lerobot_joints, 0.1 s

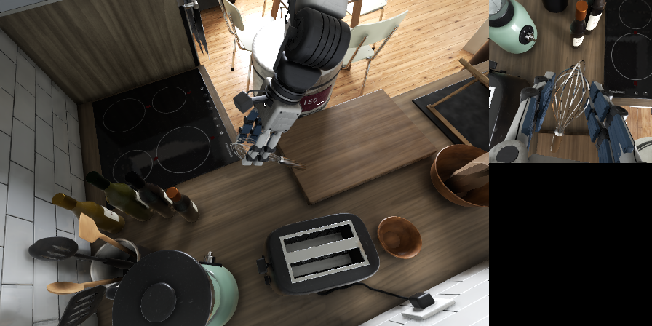R joints 33 18 103 -30 48 -95, 400 -351 327, -1 -44 -90, -99 16 -7, 52. Torso joints 197. Camera 670 -448 801, -45 13 -89, 38 92 -6
{"j1.pos": 32.7, "j2.pos": 17.7, "j3.pos": 103.5, "j4.pos": -29.7, "j5.pos": 48.4, "j6.pos": -94.8, "grip.pos": 43, "t1.pos": 196.9}

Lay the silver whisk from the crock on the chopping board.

{"j1.pos": 31.5, "j2.pos": 16.4, "j3.pos": 109.3, "j4.pos": -21.2, "j5.pos": 46.4, "j6.pos": -99.4, "grip.pos": 32, "t1.pos": 196.9}
